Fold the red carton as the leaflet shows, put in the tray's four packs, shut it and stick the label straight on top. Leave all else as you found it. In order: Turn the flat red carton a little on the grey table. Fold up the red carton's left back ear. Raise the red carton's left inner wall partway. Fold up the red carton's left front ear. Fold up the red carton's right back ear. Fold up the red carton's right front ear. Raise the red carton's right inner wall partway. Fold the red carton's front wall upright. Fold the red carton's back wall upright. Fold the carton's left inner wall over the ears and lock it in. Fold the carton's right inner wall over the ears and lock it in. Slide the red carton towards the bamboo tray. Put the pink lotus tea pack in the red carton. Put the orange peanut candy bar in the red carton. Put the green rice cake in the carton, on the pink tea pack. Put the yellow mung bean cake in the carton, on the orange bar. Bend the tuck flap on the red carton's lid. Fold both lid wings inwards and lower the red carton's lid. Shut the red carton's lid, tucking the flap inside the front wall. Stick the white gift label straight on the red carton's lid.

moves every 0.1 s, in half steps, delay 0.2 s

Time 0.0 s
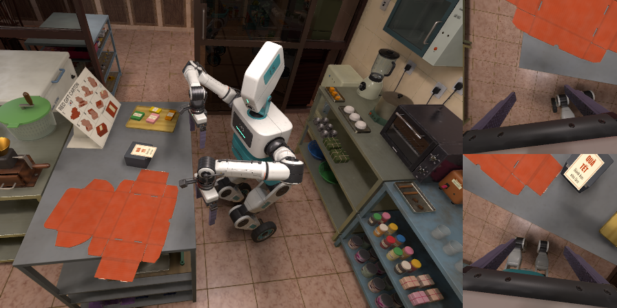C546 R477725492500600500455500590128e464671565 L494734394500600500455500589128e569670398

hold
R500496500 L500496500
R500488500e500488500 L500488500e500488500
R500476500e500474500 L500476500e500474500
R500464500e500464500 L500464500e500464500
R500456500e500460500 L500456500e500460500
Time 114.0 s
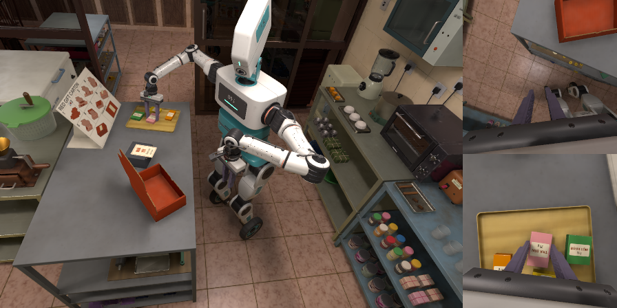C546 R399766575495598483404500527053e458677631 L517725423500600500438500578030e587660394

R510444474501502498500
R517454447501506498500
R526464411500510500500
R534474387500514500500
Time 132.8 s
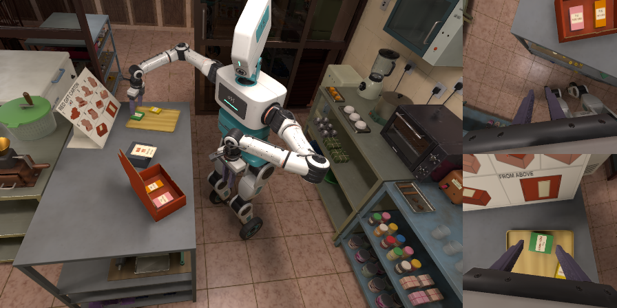C546 R374753580483599503521500598085e445672621 L517725423500600500438500578030e587660394

R501510498
hold
hold
hold
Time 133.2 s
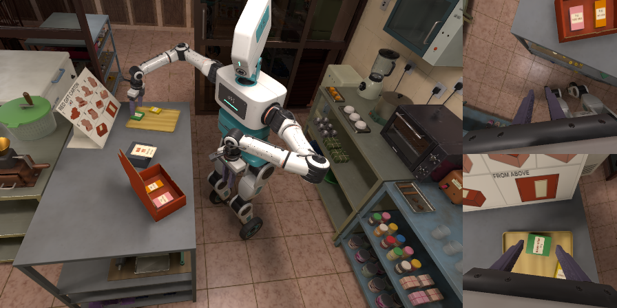C546 R374755580483598504521500598085e444672621 L517725423500600500438500578030e587660394

R500518500500502500500
R501536498
R501540498
R499534497
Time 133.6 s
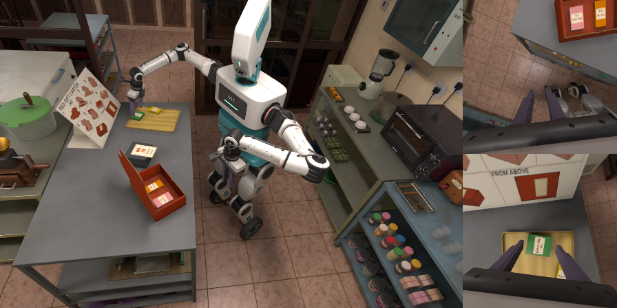C546 R374760580483598504522500597085e443672620 L517725423500600500438500578030e587660394

R500528500
R500526500
R500516500
R500504500
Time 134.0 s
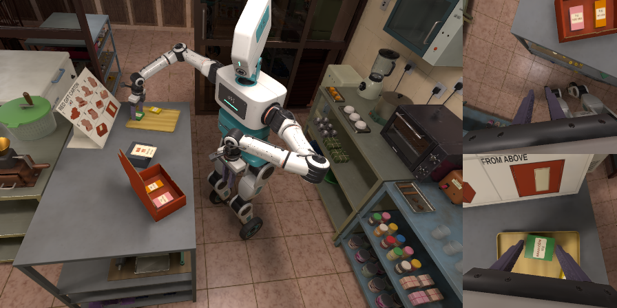C546 R374766580483598504522499597085e442672618 L517725423500600500438500578030e587660394

hold
hold
R500500500500500500497
R500500500500500500496
hold
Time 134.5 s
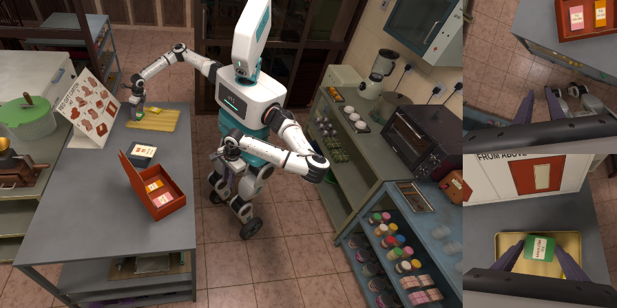C546 R374766580483598504522500597085e442672618 L517725423500600500438500578030e587660394

hold
R500500500500500500497
hold
R500500500500500500497
hold
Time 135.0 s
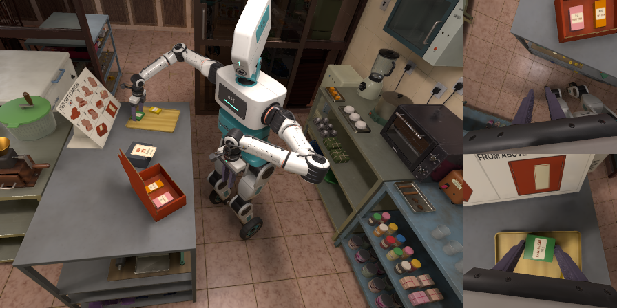C546 R374766580483598504522500597078e442672618 L517725423500600500438500578030e587660394

R500500500500500500497
hold
R500500500500500500497
hold
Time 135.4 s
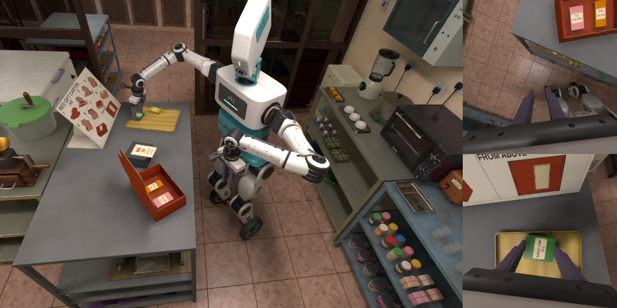C546 R374766580483598504522500597073e442672618 L517725423500600500438500578030e587660394

hold
hold
R500474500
R502448494
R511440474500496500500
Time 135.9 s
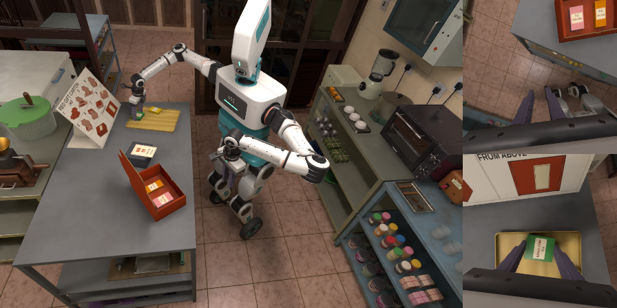C546 R374766580483598504522499597070e442672619 L517725423500600500438500578030e587660394

R523448449500490500500
R536458417500486500500
R549464394500482500500
R552466385500480500500
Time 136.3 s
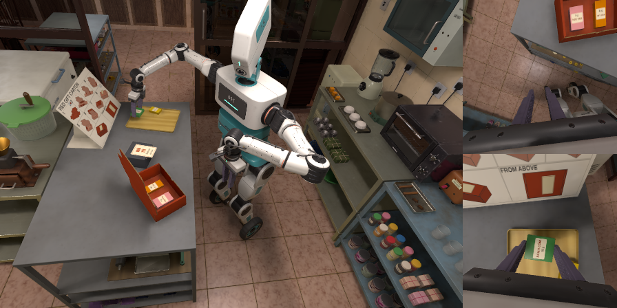C546 R377754572483598503518500598070e442671619 L517725423500600500438500578030e587660394

R553468383499480497500
R555470384499480497500
R555472384500480500500e458476440
R555474382500480500500e456470427
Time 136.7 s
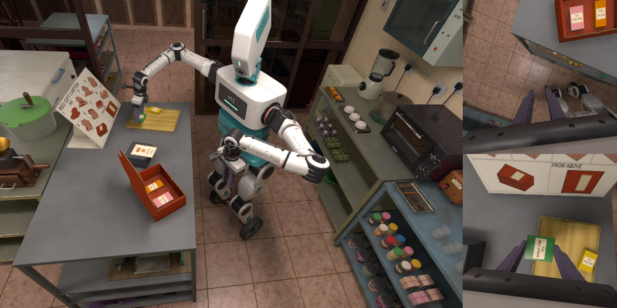C546 R390746544483598500501500600070e435668610 L517725423500600500438500578030e587660394

R554478381498480499500e459468419
R553482383498480499500
R553486383499478497500
R554490381499478497500
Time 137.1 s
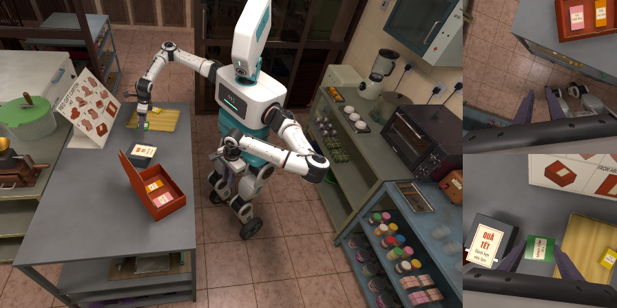C546 R400741521482598498488500599070e425662592 L517725423500600500438500578030e587660394

R555494382498480499500
R555496382497480501500e488486392
R556500380500480500500e497486386
R554500379500480500500e505498381
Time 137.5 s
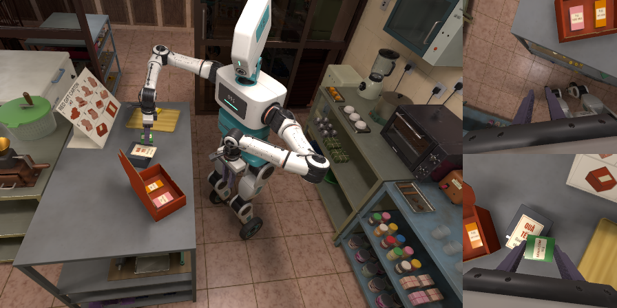C546 R412740495483599496472500596070e421659569 L517725423500600500438500578030e587660394

R554504379498480499500e514504386
R554504381498480499500e523506389
R554502381497478501500e532510388
R556504380497478501500e541512392
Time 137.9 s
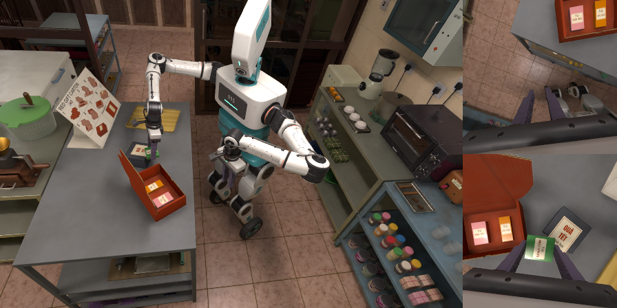C546 R424740469485599494458499591070e424659543 L517725423500600500438500578030e586660394

R554504379497480501500e551516393
R553504383498480499500e561518396
R549508388498480499500
R535524409497484501500
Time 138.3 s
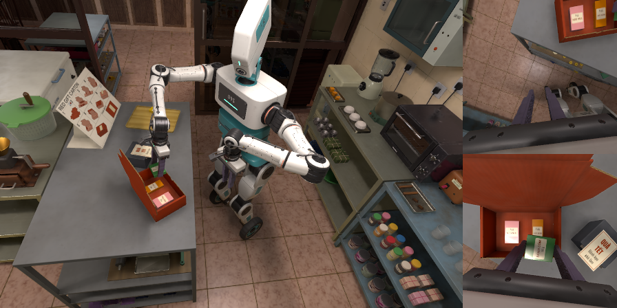C546 R437741442486599491445500583070e435662519 L517725423500600500438500578030e586660394

R520540433497490501500
R502560460497494501500
R492572482
R488564493499500502500
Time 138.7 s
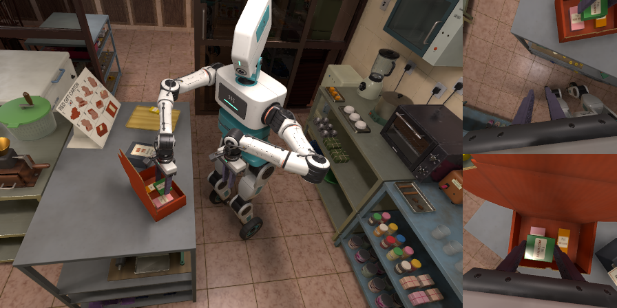C546 R444749424488599489436500577070e447671505 L517725423500600500438500578030e587660394

R491548497
R494532498
R498520499
R499510502
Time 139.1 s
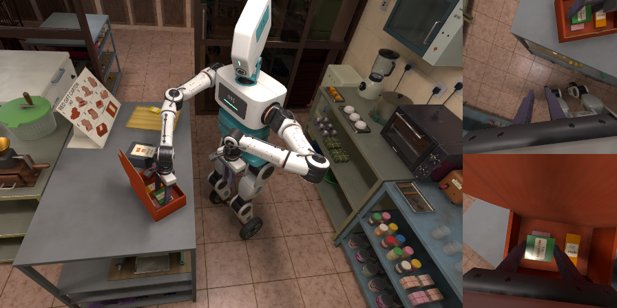C546 R442760423487599489436500577070e449678503 L517725423500600500438500578030e587660394

hold
hold
hold
R498502499500500500512
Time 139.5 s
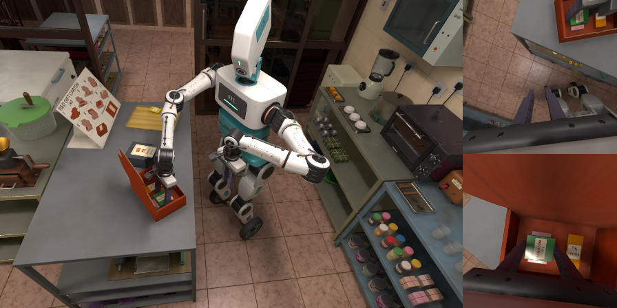C546 R442762423487599489436500577071e449679503 L517725423500600500438500578030e587660394

hold
R500502500
hold
hold
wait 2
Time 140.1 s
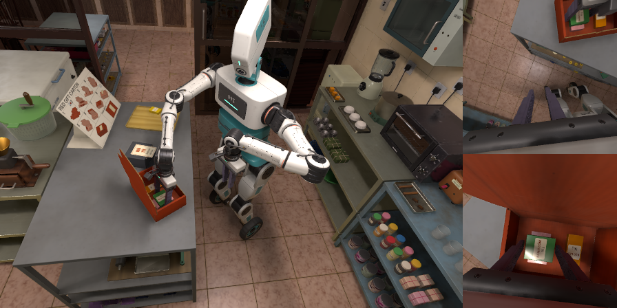C546 R442762423487599489436500577082e449679503 L517725423500600500438500578030e587660394

hold
R505478504e492478504
R511438510e481450512
R514412520
R514414533500498500500
R502434554501496498500
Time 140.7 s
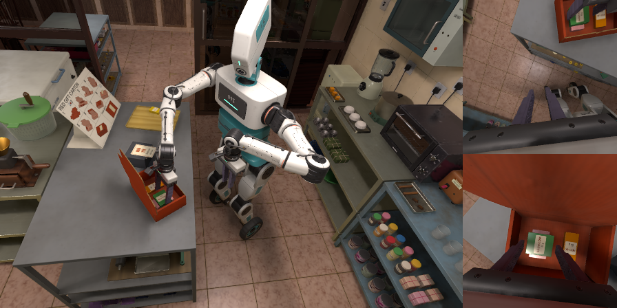C546 R444751425486598489436500577082e446670506 L517725423500600500438500578030e587660394

R485458584503494499500
R471478609503490499500e432466594
R467490622503488497500
R465496628503488497500
